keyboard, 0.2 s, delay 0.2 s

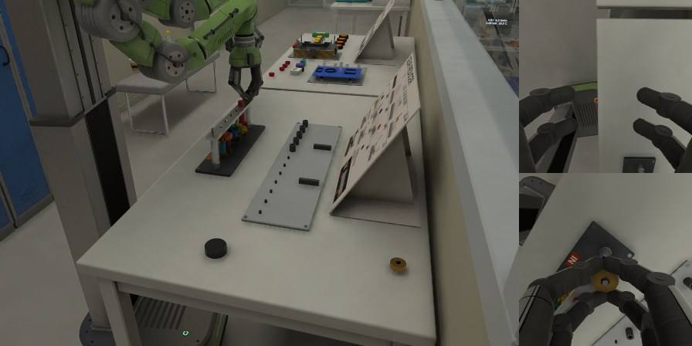R -50 425 1247, 0 100 0, 92 0 39, 0, tips 19 -8 145, 18 4 146, -18 4 145, -18 -2 145. L -66 375 1574, 0 100 0, 95 0 -30, 59, tips 18 38 138, 18 -37 138, -18 -38 138, -18 38 138. Base. Camera 544, -1 49 87, 100 3 0

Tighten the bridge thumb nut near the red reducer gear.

R> r2 q16 z18 thumb 0 -2 0 index 0 4 1 middle 0 5 0 ring 0 -4 1
